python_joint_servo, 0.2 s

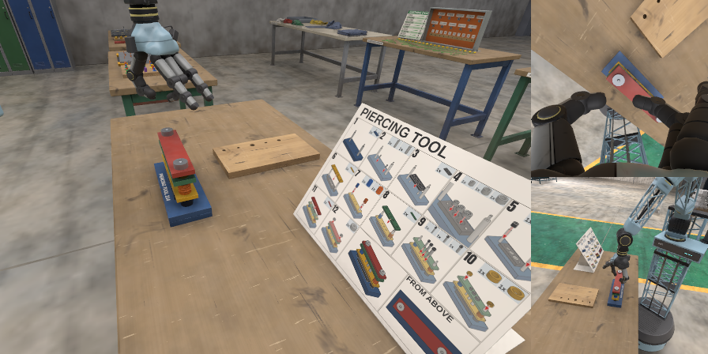R joints -10 36 -29 125 37 27 60, 567 -137 228, 1 -3 -100, -31 -95 2, 41, tips 0 -33 158, 30 124 157, 0 31 160, -30 122 159. Torso joints 736. Base. Camera -144 -483 471, 84 9 -54, 12 -99 1
arm.servo_j([-0.182, 0.631, -0.513, 2.179, 0.639, 0.465, 1.055])
arm.gripper.move(0.041)
arm.move_thumb(0.000, -0.033, 0.158)
arm.move_index(0.030, 0.124, 0.157)
arm.move_middle(0.000, 0.031, 0.160)
arm.move_ring(-0.030, 0.122, 0.159)
torso.move(0.736)
base.move(0.000, 0.000, 0.000)

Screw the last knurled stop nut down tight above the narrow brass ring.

arm.servo_j([-0.187, 0.629, -0.519, 2.178, 0.634, 0.471, 1.061])
arm.move_ring(-0.030, 0.126, 0.157)
